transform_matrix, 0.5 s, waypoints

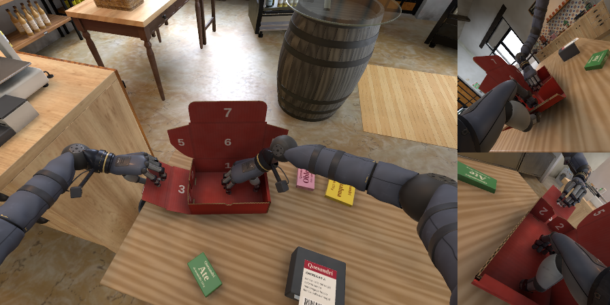R 484 -42 817, 1 1 -100, -5 100 1, 72, tips 16 1 124, 21 88 125, 4 88 125, -13 90 122, -27 91 108. L 474 222 879, 1 -51 -86, -2 86 -51, 8, tips 15 -34 123, 21 -49 124, 4 -64 124, -12 -55 122, -28 -57 109. Base. Head 0 52. Camera 121 1 1480, 62 0 -79, 0 -100 0
right matrix: -0.999 -0.050 0.010 0.484 -0.049 0.999 0.010 -0.042 -0.010 0.009 -1.000 0.817; gripper: 0.072; thumb: 0.016 0.001 0.124; index: 0.021 0.088 0.125; middle: 0.004 0.088 0.125; ring: -0.013 0.090 0.122; little: -0.027 0.091 0.108
left matrix: -1.000 -0.016 0.007 0.474 -0.017 0.863 -0.505 0.222 0.002 -0.506 -0.863 0.879; gripper: 0.008; thumb: 0.015 -0.034 0.123; index: 0.021 -0.049 0.124; middle: 0.004 -0.064 0.124; ring: -0.012 -0.055 0.122; little: -0.028 -0.057 0.109
base: 0.000 0.000 0.000
head: -0.001 0.909

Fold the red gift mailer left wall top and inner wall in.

right matrix: -0.999 -0.050 0.001 0.483 -0.050 0.999 0.019 -0.046 -0.002 0.018 -1.000 0.803; gripper: 0.068; thumb: 0.015 0.006 0.125; middle: 0.004 0.089 0.125; ring: -0.013 0.089 0.121; little: -0.027 0.092 0.109
left matrix: -1.000 -0.020 0.002 0.476 -0.020 0.987 -0.160 0.155 0.001 -0.160 -0.987 0.925; gripper: 0.000; thumb: 0.017 -0.043 0.121; index: 0.021 -0.042 0.123; middle: 0.004 -0.060 0.124; ring: -0.012 -0.050 0.122; little: -0.027 -0.052 0.109
head: 0.002 0.908
